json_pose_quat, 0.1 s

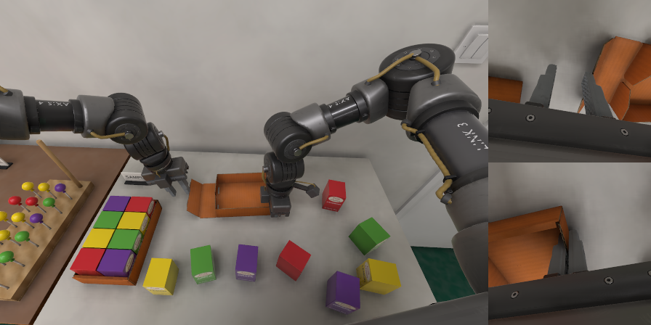R 432 -157 17, 1 0 -100, -99 13 -1, 1. L 541 112 40, -2 -19 -98, -12 -97 20, 35. Base. Head -10 47. Camera 126 -12 583, 67 -12 -73, -18 -98 0
{"right": {"position": [0.432, -0.157, 0.017], "rotation": [0.003, -0.660, 0.751, -0.004], "gripper": 0.001}, "left": {"position": [0.541, 0.112, 0.040], "rotation": [0.098, 0.993, -0.063, -0.006], "gripper": 0.035}, "base": [0.000, 0.000, 0.000], "head": [-0.177, 0.822]}

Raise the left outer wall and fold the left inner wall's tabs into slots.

{"right": {"position": [0.432, -0.157, 0.006], "rotation": [0.000, -0.660, 0.751, -0.002], "gripper": 0.000}, "left": {"position": [0.540, 0.090, 0.045], "rotation": [0.101, 0.993, -0.063, -0.009], "gripper": 0.036}}
